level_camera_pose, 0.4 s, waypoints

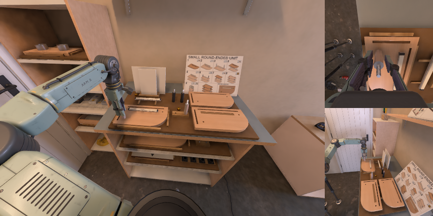R -222 391 448, 0 100 0, 9 0 100, 31. Base. Head 5 40. Camera 487, 0 64 77, 100 0 0
R444598362500600500509500600031 B500500500 E500500

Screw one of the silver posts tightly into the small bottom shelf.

R444598362500600500477500597001
